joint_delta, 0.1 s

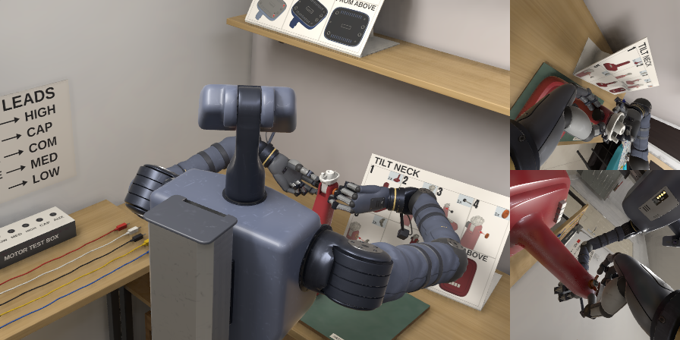R joints 68 17 -74 49 -21 85 -6, 581 52 247, 20 98 0, -98 20 1, 27, tips 16 18 107, 16 76 108, 6 44 74, -9 41 66, -21 39 59. L joints 48 38 -36 82 103 -70 83, 594 113 245, -19 -98 0, -55 11 83, 32, tips 16 -23 124, 24 -70 125, 6 -71 125, -10 -40 66, -21 -39 59. Torso joints 654. Base. Camera -828 -550 1110, 75 46 -47, 54 -84 5

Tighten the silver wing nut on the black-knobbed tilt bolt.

R534550482614374409375498t500502500i500497500m500500500r500500500l500500500 L597466438397528346676498t500498500i500502500m500502500r500500499l500500500 B500500500
